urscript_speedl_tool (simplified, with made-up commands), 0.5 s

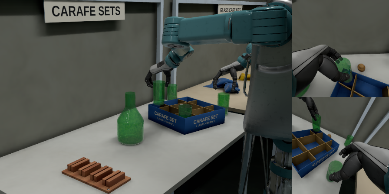R 376 370 1564, -22 93 -30, -80 0 60, 74, tips 15 2 125, 21 91 126, 4 91 125. L 61 335 1479, 5 90 43, 99 0 -11, 50, tips 15 -13 124, 21 -77 125, 4 -78 125. Base. Camera 506, 0 26 97, 100 -1 0

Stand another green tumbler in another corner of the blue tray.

right: speedl(in_tool([0.000, 0.000, 0.000, 0.00, 0.00, 0.00]), a=5)
right: rq_move(58)
right: set_thumb([0.000, 0.000, 0.000])
right: set_index([0.000, 0.000, 0.000])
right: set_middle([0.000, 0.000, 0.000])
left: speedl(in_tool([-0.039, -0.001, 0.082, -0.01, -0.02, 0.01]), a=5)
left: rq_move(163)
left: set_thumb([0.000, 0.000, 0.000])
left: set_index([0.000, 0.000, 0.000])
left: set_middle([0.000, 0.000, 0.000])
set_base([0.000, 0.000, 0.000])
